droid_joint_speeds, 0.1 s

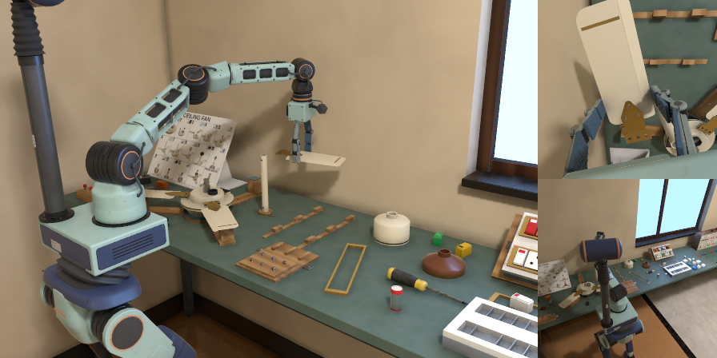R joints -16 63 -67 53 59 89 44, 681 -82 208, 5 5 -100, -96 -26 -6, 84. Torso joints 320. Base. Camera -651 -1167 689, 69 65 -31, 67 -74 -3

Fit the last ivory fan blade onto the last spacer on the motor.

[-0.50, -0.33, 0.00, 0.27, -0.22, 0.00, -0.37, 0.42, 0.000, 0.000, 0.000, 0.00]
